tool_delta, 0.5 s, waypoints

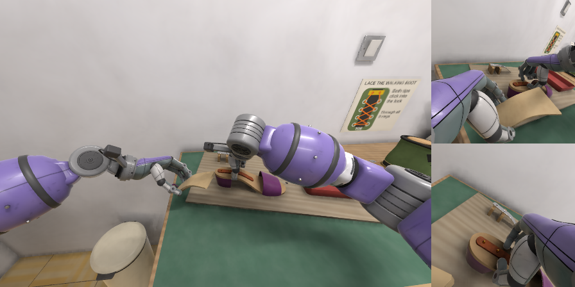R 63 315 388, 0 100 3, 13 -3 99, 10, tips 18 29 106, 18 65 108, 6 44 75, -10 40 66. L -92 294 316, 75 61 -25, -31 0 -95, 44, tips 13 -16 124, 21 -75 126, 4 -75 125, -13 -72 121. Base. Camera 369, 0 46 89, 100 0 0

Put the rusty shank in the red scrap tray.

R500500502500500500492t500503500i501492500m500499500r500500500 L499500501500500500485t502479496i500513498m500506499r500502499
